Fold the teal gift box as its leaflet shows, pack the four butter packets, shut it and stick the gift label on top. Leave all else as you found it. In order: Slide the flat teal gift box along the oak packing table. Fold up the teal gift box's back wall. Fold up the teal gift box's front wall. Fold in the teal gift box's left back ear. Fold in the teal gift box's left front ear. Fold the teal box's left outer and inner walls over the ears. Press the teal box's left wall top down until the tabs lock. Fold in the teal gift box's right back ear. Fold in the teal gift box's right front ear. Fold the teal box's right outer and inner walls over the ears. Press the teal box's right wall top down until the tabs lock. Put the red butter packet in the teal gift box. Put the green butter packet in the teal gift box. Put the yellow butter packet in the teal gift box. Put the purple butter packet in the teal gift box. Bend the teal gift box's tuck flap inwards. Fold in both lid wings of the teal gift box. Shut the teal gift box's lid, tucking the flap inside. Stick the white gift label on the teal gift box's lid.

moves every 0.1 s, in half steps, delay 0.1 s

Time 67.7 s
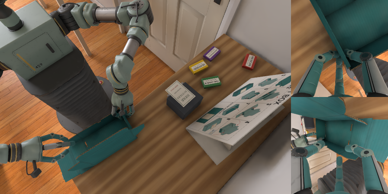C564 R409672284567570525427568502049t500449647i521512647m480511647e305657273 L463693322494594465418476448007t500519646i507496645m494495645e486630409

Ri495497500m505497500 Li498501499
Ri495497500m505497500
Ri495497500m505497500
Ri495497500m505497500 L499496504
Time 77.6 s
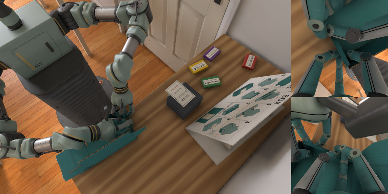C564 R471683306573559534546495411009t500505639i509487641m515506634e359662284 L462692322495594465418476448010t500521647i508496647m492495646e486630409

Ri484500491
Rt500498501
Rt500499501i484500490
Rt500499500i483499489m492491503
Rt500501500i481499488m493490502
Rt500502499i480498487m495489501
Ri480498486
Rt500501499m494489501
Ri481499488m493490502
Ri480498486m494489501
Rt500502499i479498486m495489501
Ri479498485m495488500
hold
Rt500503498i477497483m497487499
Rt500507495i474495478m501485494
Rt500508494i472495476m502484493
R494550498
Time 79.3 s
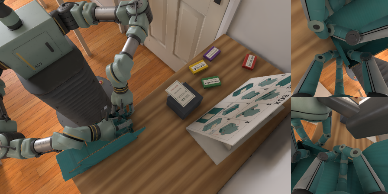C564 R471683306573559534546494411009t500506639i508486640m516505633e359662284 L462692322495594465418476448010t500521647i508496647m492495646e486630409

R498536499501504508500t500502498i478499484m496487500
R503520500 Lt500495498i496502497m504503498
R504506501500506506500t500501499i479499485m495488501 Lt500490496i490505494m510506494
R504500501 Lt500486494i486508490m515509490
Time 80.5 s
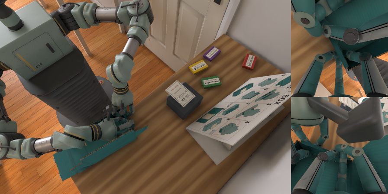C564 R472682306573560532543495410005t500501642i512489642m513505638e360660284 L463693322495594465418476448004t500517645i506496645m495496645e486630410

R492538501t500495503i489504497m485496507 Lt500478488i474516478m525516478
R492540501t500500499i482500491m492492501 Lt500476486i471517474m527517475
Rt500503497i479498488m495490498
Ri479498488
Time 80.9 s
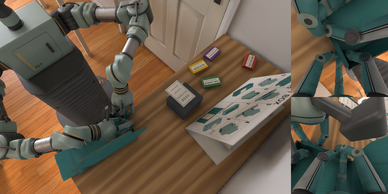C564 R471682306574559532544494410006t500502641i511488641m514504636e359661283 L463693322495594465418476448004t500517645i506497645m496496644e486630409

Rt500509493i472494480m501487492
Rt500511491i469493476m504485489
Rt500511492m503486490 Lt500475485
Rt500510493i471494478m503486492
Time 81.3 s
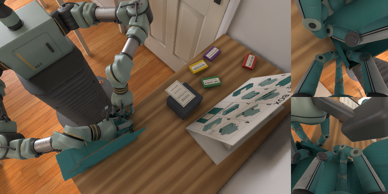C564 R471683306574559533544495410008t500504639i509486640m515504633e359661283 L462693322495594465418476447004t500517646i506497645m496496644e486630409

Rt500508495i473495480m501488495
hold
Rt500507496i474496482m500488496
hold
Rt500506496m500488496
Ri475496483m499489496
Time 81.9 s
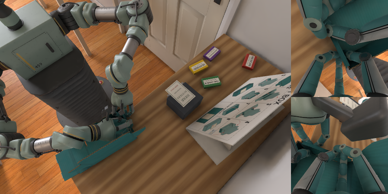C564 R471683306573559533544495410008t500504640i509486640m515505633e359661283 L462693322495594465418476447004t500517646i506497645m496496644e486630409

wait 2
Rt500507495i473495481m500488495
hold
Rm500488496
Ri474496481
Rt500509494i472495478m502486494
Ri472495477 L500500500500500500500
Rt500509494
hold
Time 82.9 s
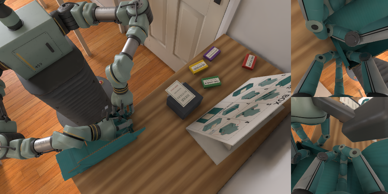C564 R471683306574559532544495410009t500505639i508485640m515505632e359661283 L462693322495594465418476447004t500517646i506497645m496496644e486630409

hold
Rt500505496i476498482m499487498
R498530499t500501500i481501488m494490504 Lt500480489i477514481m521514482
R500516500t500496503i487504494m488493508 Lt500485493i482510487m516511488
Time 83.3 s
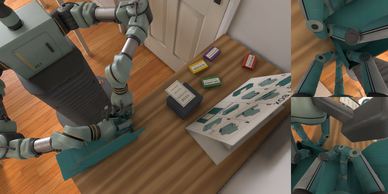C564 R471683306573559533544495410009t500505639i508486640m515505632e359661283 L462693322496594465418477447004t500517646i506497645m496496644e486630409

R500502503t500492506i493508499m483496512 Lt500488494i485509489m513509490
R500486503502504504500t500488507i499511502m478499514 Li486508490m512509491
R497482503m478499513 Lt500487494i485509489m514509490
R493484502t500489505 Lt500486493i483510488m515510489
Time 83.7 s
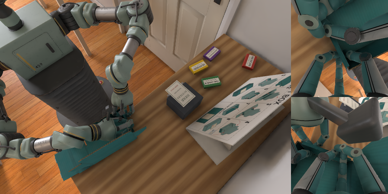C564 R472682306572561532543497410004t500497645i512490643m509504640e360659283 L463693322495594466418476447004t500518646i506497645m495496644e486630409

R490492499t500496502 Lt500484492i482511487m517511487
R491506498i495504499m489499504 Li482510487
R493520499i495503499m492499503
R494528498t500501499i494502498m493498502 Lt500490495i488507492m511508493
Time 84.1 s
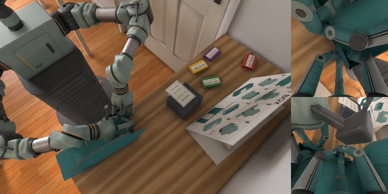C564 R471681306573561532542496410002t500493647i512495644m502505643e359659283 L463693322495594465418477447004t500518646i506497645m495496644e486630409

R493536496
R493542496t500506497i487499496m496495501 Lt500488495i486508491m512509492
R493542496500500503500t500517490i475494486m507488492 Lt500488495m512508492
R493542496t500526482i465489474m516482481 Lt500486494i484508490m513509490
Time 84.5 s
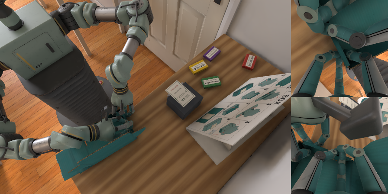C564 R470682305574559532542495410003t500494646i512494644m507505640e358660283 L463693322496594465418477447005t500518646i506497645m495496645e486630409

Rt500526482i464490473m516482481 Lt500485493i483509488m515510489
R494538492
Rt500518487i468498479m509483488 Lt500485493i484508489m514509490
Ri470500480m508483488 Lt500486493
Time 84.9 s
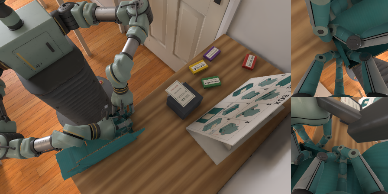C564 R471683307574559532543495410008t500503642i505484639m515504635e358661283 L463693322495594465418476447005t500519646i506498645m496497645e486630409

Li485508490m513508491
Rt500490505i498517505m480498511
Lt500487494i485507490m512508491
hold
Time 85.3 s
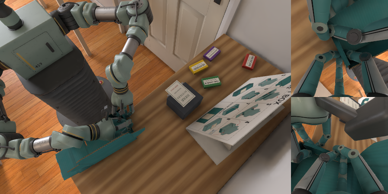C564 R470683306574559532543495410008t500505642i508486643m515505636e358661283 L463693322495594465418476447005t500519646i506498645m496496645e486630409

Rt500492505i495515503m482497510
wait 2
Rm482498509
Ri494513502
Rm482499509
Ri495512502
Rt500492504m481499508
hold
Ri495511502m481500508
hold
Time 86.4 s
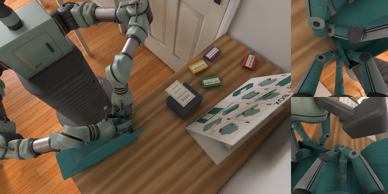C564 R470682305574559532543495410005t500503643i510489645m513505637e358661283 L463693322495594465418476447005t500519646i506498645m496496645e486630409

Ri496510502
hold
Rm482500509
hold
Rm481500509
Ri496508502
Rm481501509
Rt500492504
Ri496507501
Ri496506501m481501509
hold
hold
Rm482501509
hold
Ri497505501
Rm482501509
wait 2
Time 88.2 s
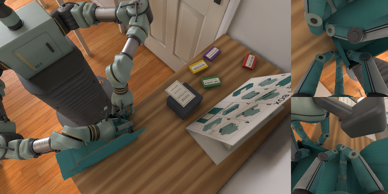C564 R470682305574559532543495410002t500501643i512492649m510507636e358661283 L463693322495594465418476447005t500519646i506498645m496496645e486630409

hold
hold
hold
hold
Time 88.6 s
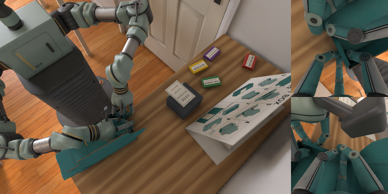C564 R471683305574559532543495410002t500501642i512493649m510507636e358661283 L463693322495594465418476447005t500519646i506498645m495496645e486630409

Rm482501508
hold
Rt500497502i490499495m488497505
Rt500505497i479492486m498491498
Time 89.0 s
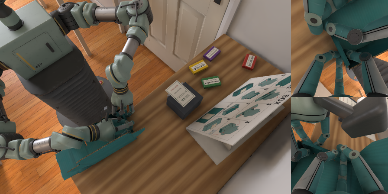C564 R471683305574559532543495410002t500502642i511493649m509508635e358661283 L463693322495594465418476447005t500519646i506498645m495496645e486630409

Rt500512493i471488477m505487492
Rt500516488i467487470m510484486
R492540493i470490474m508484488
R492544491t500513490i473493477m506485490
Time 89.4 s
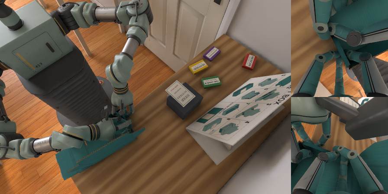C564 R470683306574559532543495410009t500506639i505485642m514507631e358661283 L463693322495594465418476447005t500519646i506498645m496496645e486630409

R494548492t500498502i489503496m490494506
Rt500495503i493505499m486496509
Rt500498501i489503495m490494506
Rt500498501
R495550493
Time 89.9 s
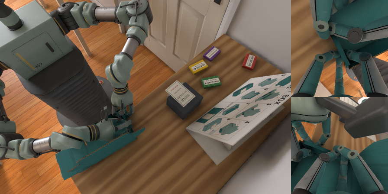C564 R470683306574559532543495410008t500506640i506485643m513507632e358661283 L463693322496594465418477447005t500519646i506498645m496496645e486630409

Rt500499500i487501493m491493505
Rm492492504
Ri486501492
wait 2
R494556492t500501500i486501491m493492504
R494560492t500504498i481499487m496490501
Rt500502499i484500489m494491503
Rt500501499i485500490m493491503
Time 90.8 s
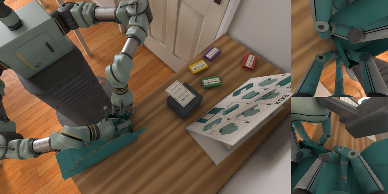C564 R470683306574558532543495410009t500507640i506486642m513507632e358662283 L463693322496594465418477447005t500519646i506498645m496496645e486630409

Rm493491504
Rm494490503
Ri484500489
Ri485501490m493491503
Rt500500499m493491504
Rt500501499i484500489m494490503
Rt500502498i483499488m495489502
Rt500501499i484500490m493490503
Rt500500499i485501490
Rm492491504
hold
R495558493t500501499i484500489m494490503
R495540493i483500488m494489502
R497516495501504508500m494489503
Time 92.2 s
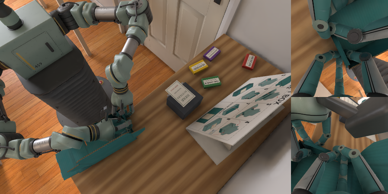C564 R470683306574558532543495410009t500506640i506486641m514506633e358662283 L463693322496594465418477447005t500519646i506498645m496496645e486630409

R497492495
R495470496500504506500i484501489m493490503
R483458496t500498501i489505494m488493507 Lm513508491
R470452495t500495503i494507498m485495510 Lt500489495i488506493m511507493
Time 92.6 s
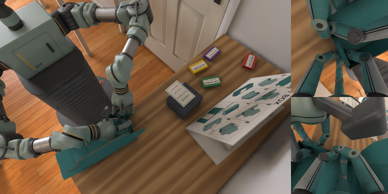C564 R470682305573561531542496409008t500505641i507485641m514506634e358659283 L463693322495594465418476447004t500519646i506498645m495496644e486630409

R457458495t500492505i496509500m482497512 Lt500496498i495502497m504503497
R454464492t500490506i499511502m479500513 Lt500501500i501500500m499500500
R464474493t500490505i498511502m479501512 Lt500502500i502499500m498499500
L497498500t500503500i502499500m498499500
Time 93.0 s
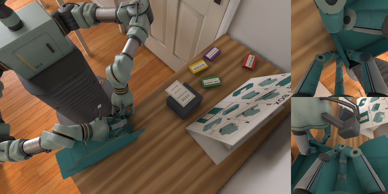C564 R464675304573561531541496409003t500500645i512489643m511504638e352655279 L463693322495594465418476447007t500520647i507497645m494496645e486630409

Rt500497501m483500508
Ri495504499 Lm499500500
R499498502m495498502 Lm499500500
Rt500501499i494501498m499497500
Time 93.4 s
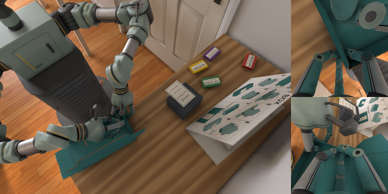C564 R463674303573561531542496409003t500494648i512494645m495506647e351654279 L463693322495594465418476447012t500523647i509496645m493495645e486630409

Rt500501499m500497499
Ri494502498 Lt500498499
Rt500501499 Lm499501500
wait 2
Lt500497500
R496498502 L497498500499500502500
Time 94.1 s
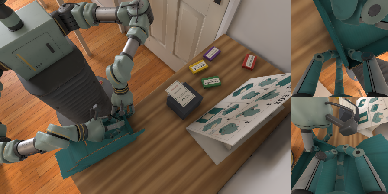C564 R463674303573561531542496409002t500494647i512494644m495506646e352654279 L463693322495594465418476447012t500523646i509496645m493494645e486630409

Lt500497499
Ri495503498
R497498500t500500499
Li500500499
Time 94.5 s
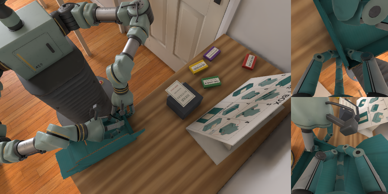C564 R463674303573561531542496409002t500494646i512495643m495506646e351654279 L463693322494593465418475448011t500522646i509496645m492494645e486630410

hold
Ri495503499m500497500 Lm499502499
Lt500496499i499500500m500502500
Rt500496501i504508501m495500501 Lt500486494i486507492m513509492
Rt500497500i503507500m496499500 Lt500477488i476514482m523515482
Lt500476486i473515477m526517476
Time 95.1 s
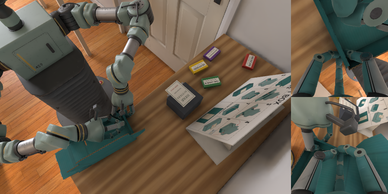C564 R463674303573561531542496409006t500491647i514500644m492505647e351654279 L463693322494593465418475448005t500518645i506497643m495496644e486630410

Rt500509495i489497494m511493492 Lt500476486m526516477
Rt500519488i477490484m523487481
Rt500523484i471487478m528484474 Lt500479488
Rt500517489i481491487m519487483
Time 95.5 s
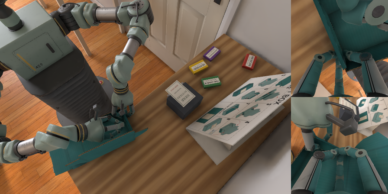C564 R463674303573561531542496409000t500494644i508499640m497504643e351654279 L463693322495593465418476448003t500516644i506497643m496495643e486630409

Rt500510493i489496493m511491491
Rt500504498i496500499m503496498
Rt500497501i504505503m495501502
Ri504505503m495501502
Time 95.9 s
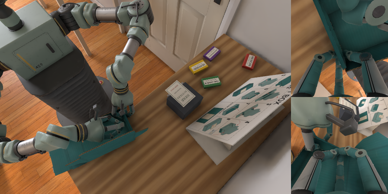C564 R463674303573561531542496409000t500493645i509500641m496505644e351654279 L463693322495593465418476448003t500516644i506497643m496495643e486630409

Rt500498501
Rt500501500i499501501m501499500
Rt500512494i486493492m515491491
Rt500522486i474487481m526484479
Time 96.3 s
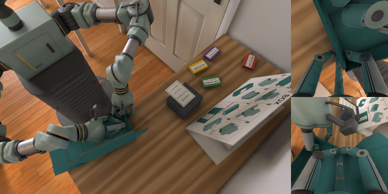C564 R463674303573561531542496409003t500492645i511504643m493505645e351654279 L463693322495593465418476448003t500516644i506497643m496495643e486630409

Rt500523484i474486478m526484475
Rt500517488i481490485m520487482
Rt500511493i488495492m513491490
Rt500504497i495499498m505496497
Rt500497501i503504503m497501502
Ri503504503m497501502
hold
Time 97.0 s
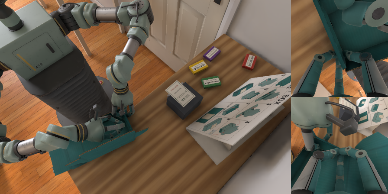C564 R463674303573561531542496409002t500492645i510504644m495506645e351654279 L463693322495593465418476448003t500516644i506497643m496495643e486630409

Rt500505498i495498498m505496497
Rt500515491i482490488m518489486
Rt500523484i473484477m527483475
Rt500520486i476487480m524485478
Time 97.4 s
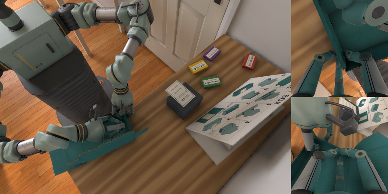C564 R463674303573561531542496409000t500494644i508503643m496505644e351654279 L463693322495593465418476448003t500516644i506497643m496495643e486630409

Rt500513491i484491488m517489486
Rt500507496i491495494m509494493
Rt500501500i499500500m502499499
Rt500497501i504502502m497501502
hold
Ri502501501
Rt500507497i492496496m508495495
R494496500t500513493i485492490m515490489 Lt500483491i478513483m520514483
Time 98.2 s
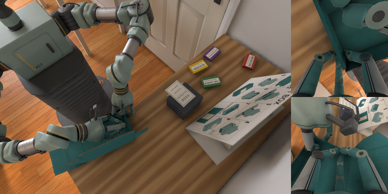C564 R463674303573561531542496409003t500491645i511505644m494506645e351654279 L463693322495593465418476448003t500516644i506497643m496495643e486630409

R475498489t500501498i495498496m504497495 Lt500493497i491505495m508506495
R450498475t500477503i518511503m480511503 Lt500501500i500500501m500500501
R434500475502490504500t500458503i533519504m462521504 Lt500500499i499500500m501500500
R431500485502478510500t500463503i535521504m462521504 Lt500498499i499500499m501501499
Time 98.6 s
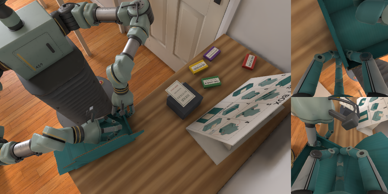C564 R458674301573561531542496409017t500482646i515507644m488509645e348655278 L463693322494593465418475448006t500518645i507497645m495495644e486630409

R436500501504466514500t500475499 Lm501501499
R441502507504460517500t500490499i511507500
R441502513503456518500m496501499 Lt500497499
R441502513503456518500t500499500i500501500m499500499 Lt500496498
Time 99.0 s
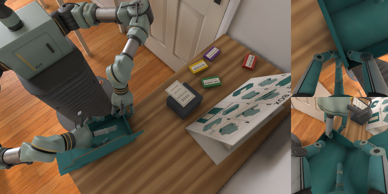C564 R447675301561566544558502418085t500449646i544525647m457526647e343653276 L462693322494593465418475448007t500518645i508496644m495494644e486630409

R441502513503456518500
R444502513504456520500t500501500 Lt500496498
R458500512504468514500m500499500 Lt500496498
Rm501499500 Lt500495498
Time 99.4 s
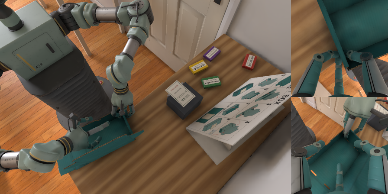C564 R437676303539570560577511437085t500449646i544525647m456526647e345648277 L462693322494593465418475448007t500518645i508496644m495494644e486630410

R489498504t500501500
hold
Lt500495498
hold
R499510502502502501500t500499500m499500500
